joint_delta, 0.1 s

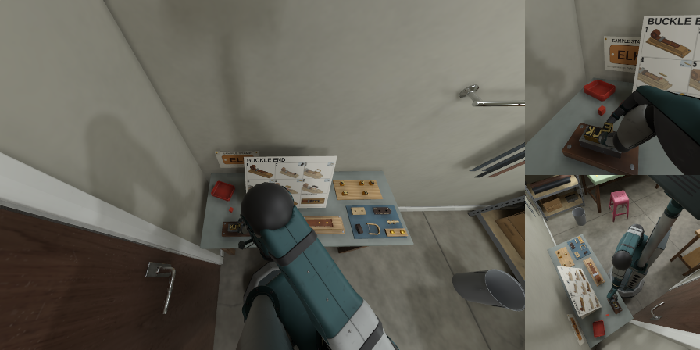R joints -92 59 132 -63 54, 5 455 87, -50 39 -77, 62 79 0, 9, tips 15 30 125, 15 62 125, 7 44 65. Torso joints 749. Base. Head 55 60. Camera -22 228 904, 29 41 -87, 82 -57 0

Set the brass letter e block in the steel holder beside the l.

R500514491495500491t500507498i501494498m500500500 E499500
